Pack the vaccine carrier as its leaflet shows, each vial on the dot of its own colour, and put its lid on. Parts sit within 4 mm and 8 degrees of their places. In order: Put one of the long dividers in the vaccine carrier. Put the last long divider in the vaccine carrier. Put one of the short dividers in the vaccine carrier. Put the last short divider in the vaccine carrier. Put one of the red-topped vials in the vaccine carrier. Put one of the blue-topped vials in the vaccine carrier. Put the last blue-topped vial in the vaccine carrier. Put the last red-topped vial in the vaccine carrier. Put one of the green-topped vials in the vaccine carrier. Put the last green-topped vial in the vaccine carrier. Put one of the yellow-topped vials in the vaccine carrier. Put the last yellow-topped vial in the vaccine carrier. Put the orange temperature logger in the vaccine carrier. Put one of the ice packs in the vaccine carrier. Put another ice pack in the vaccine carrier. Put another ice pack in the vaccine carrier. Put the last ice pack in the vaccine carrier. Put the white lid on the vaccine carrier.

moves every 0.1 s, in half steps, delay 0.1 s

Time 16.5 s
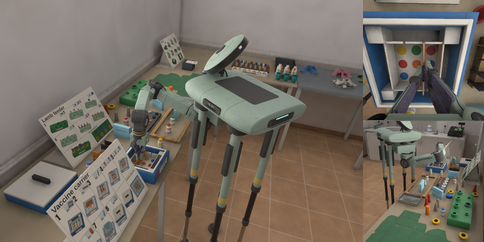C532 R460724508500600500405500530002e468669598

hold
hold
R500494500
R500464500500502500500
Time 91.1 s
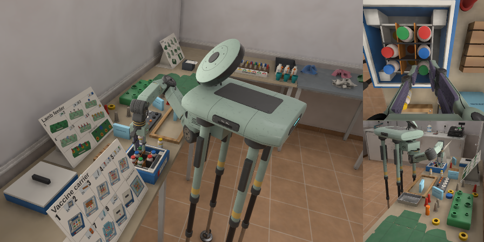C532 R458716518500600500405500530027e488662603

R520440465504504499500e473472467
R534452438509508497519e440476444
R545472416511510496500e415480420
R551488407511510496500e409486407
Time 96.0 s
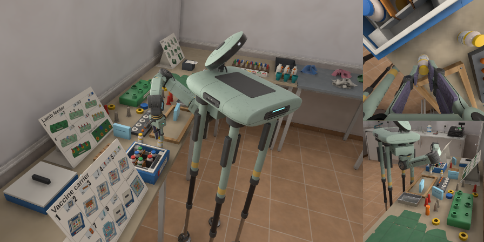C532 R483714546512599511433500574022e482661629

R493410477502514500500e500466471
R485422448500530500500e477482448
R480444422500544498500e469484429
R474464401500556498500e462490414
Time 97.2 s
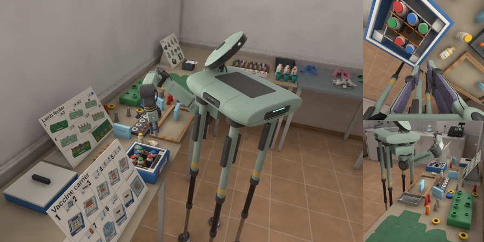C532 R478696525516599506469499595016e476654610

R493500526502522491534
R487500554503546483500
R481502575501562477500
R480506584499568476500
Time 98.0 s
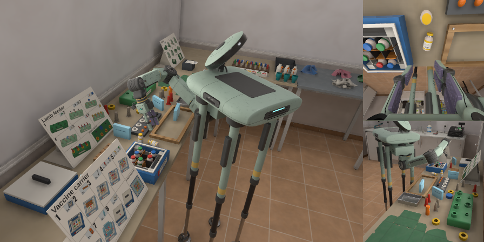C532 R472703551539590482541500591050e491662640

R494566520499520494500
R497556507
R500532500
hold
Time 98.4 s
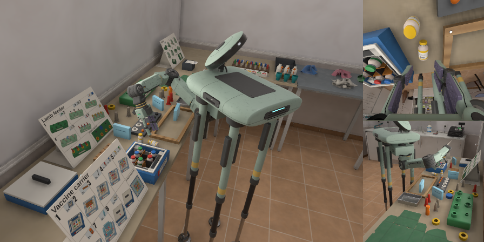C532 R471714553540589478549499587050e492668645

hold
hold
R500524500
R500548500
R500558500
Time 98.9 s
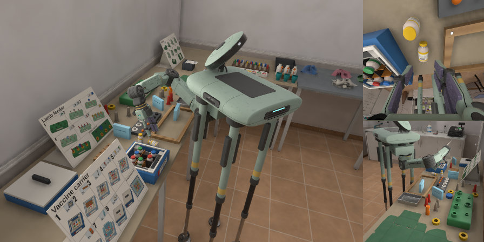C532 R471717553540589478549499587050e492670645

R500552500498502500500
R500546500
R500542500
R498534500
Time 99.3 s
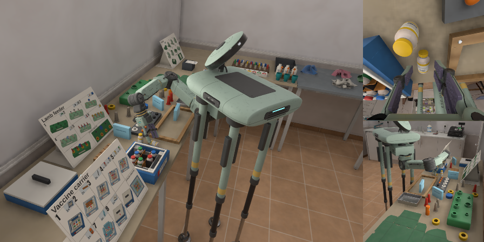C532 R471728553540589477550500587050e491674646

R500526500
R500514500
R500504500502500500474
hold
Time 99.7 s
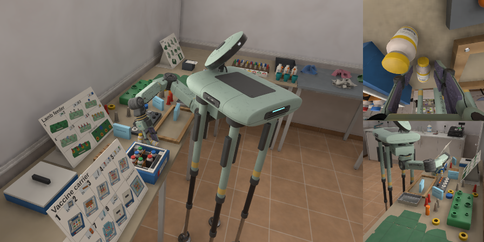C532 R471733553540589477550500587050e490676646

hold
hold
hold
hold
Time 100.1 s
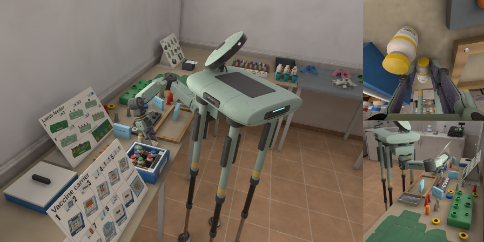C532 R471733553540589478550499587031e490676646

R500494500
R500464500
R500430500500500502490
R500406502501496504500e509464494
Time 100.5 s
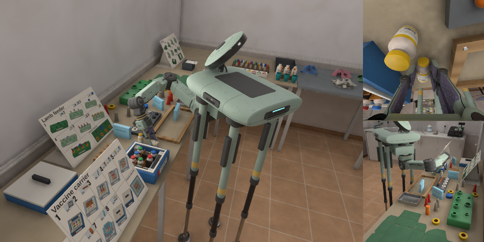C532 R471728553539589478550500587031e491672646

R500400508503488505500e506462489
R499412523508468517500e507454484
R497432535512450530500e511452485
R499460543512438540500e516472501
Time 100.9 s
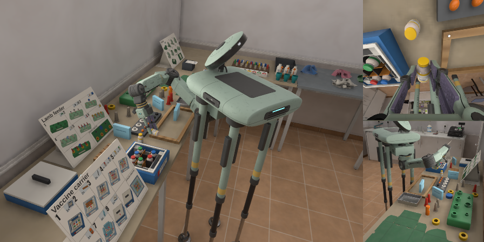C532 R470709557533593486536501593031e493663643

R499486545509434543500e522498518
R503498542503434544500e530518535
R510500539499432545500e538534547
R515500536493434544500
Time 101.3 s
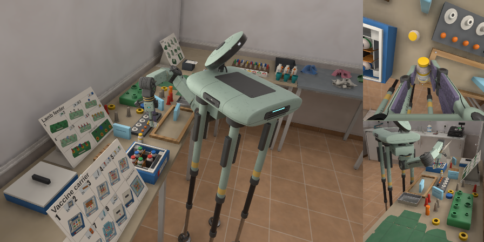C532 R471705566504600500489501599031e500665650

R519500533486434542500e575556568
R522500528481436539500e584576571
R528500527477434539500e581622567
R530500525472434534500e568664551
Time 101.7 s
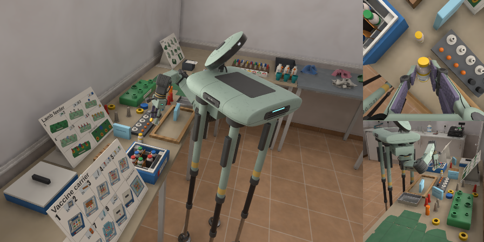C532 R475705572477596484444500583031e515683664

R531500524468432531500
R533500522464434526500
R535500523462434522500
R537506523458432517500
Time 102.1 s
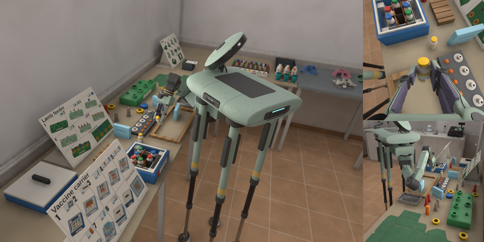C532 R482705577472582450413500548031e527717667

R500500502502498502500
hold
hold
hold
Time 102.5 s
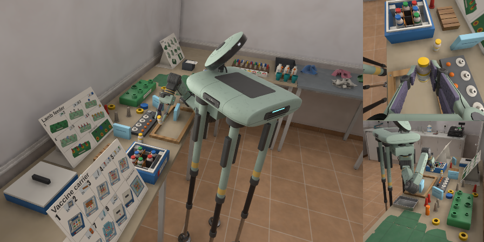C532 R482705577472582450412499548031e527717668

hold
Re507494503
Re536466515
Re568432525
Re585416526
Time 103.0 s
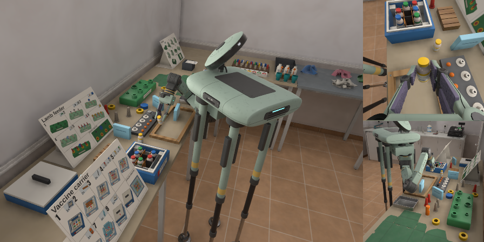C532 R482705577472582450412499548031e534710670

Re587412517
Re585408507
R500498500498500500500e584408499
Re578410490
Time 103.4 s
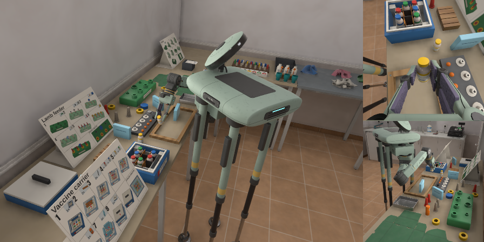C532 R482705577472582450412500548031e551690672

Re574406481
Re568406474
Re562408465
Re559408457
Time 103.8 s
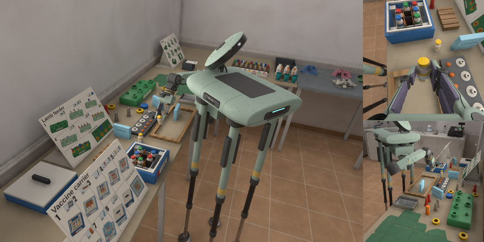C532 R482705577472582450412500548031e565670667

R500500502e552416455
Re545418450
Re538422445
Re533424440
